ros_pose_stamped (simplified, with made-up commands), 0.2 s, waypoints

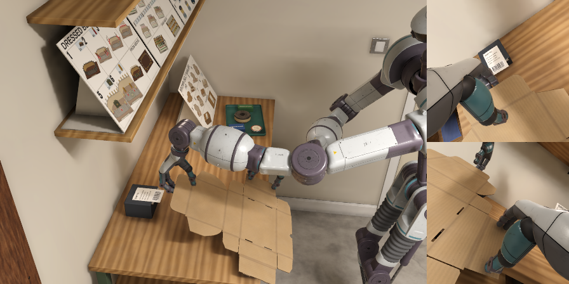R 574 -60 877, 44 2 -90, 90 -6 44, 94, tips 21 0 154, 30 114 156, 6 116 154. L 895 140 1008, -41 4 -91, -91 6 41, 60, tips 21 -18 153, 30 -99 155, 6 -98 154. Base. Camera 699 1495 2149, 5 -82 -57, -100 -5 0
right_pose: {position: {x: 0.5743, y: -0.0602, z: 0.8766}, orientation: {x: 0.709, y: 0.668, z: 0.170, w: 0.149}}
right_gripper: {position: 0.0941}
right_thumb: {thumb_x: 0.0209, thumb_y: 0.0001, thumb_z: 0.1540}
right_index: {index_x: 0.0298, index_y: 0.1136, index_z: 0.1557}
right_middle: {middle_x: 0.0059, middle_y: 0.1156, middle_z: 0.1544}
left_pose: {position: {x: 0.8947, y: 0.1403, z: 1.0084}, orientation: {x: 0.668, y: -0.714, z: -0.156, w: 0.139}}
left_gripper: {position: 0.0602}
left_thumb: {thumb_x: 0.0213, thumb_y: -0.0179, thumb_z: 0.1531}
left_index: {index_x: 0.0296, index_y: -0.0985, index_z: 0.1550}
left_middle: {middle_x: 0.0056, middle_y: -0.0984, middle_z: 0.1543}
base: {forward: 0.0000, left: 0.0000, turn_left: 0.000}

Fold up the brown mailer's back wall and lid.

right_pose: {position: {x: 0.5830, y: -0.0618, z: 0.8646}, orientation: {x: 0.725, y: 0.676, z: 0.104, w: 0.081}}
right_gripper: {position: 0.0994}
right_thumb: {thumb_x: 0.0212, thumb_y: -0.0022, thumb_z: 0.1540}
right_index: {index_x: 0.0298, index_y: 0.1176, index_z: 0.1547}
right_middle: {middle_x: 0.0059, middle_y: 0.1186, middle_z: 0.1544}
left_pose: {position: {x: 0.8711, y: 0.1426, z: 1.0412}, orientation: {x: 0.669, y: -0.714, z: -0.155, w: 0.138}}
left_thumb: {thumb_x: 0.0216, thumb_y: -0.0170, thumb_z: 0.1532}
left_index: {index_x: 0.0296, index_y: -0.0986, index_z: 0.1545}
left_middle: {middle_x: 0.0056, middle_y: -0.0985, middle_z: 0.1544}
base: {forward: 0.0001, left: -0.0004, turn_left: 0.000}
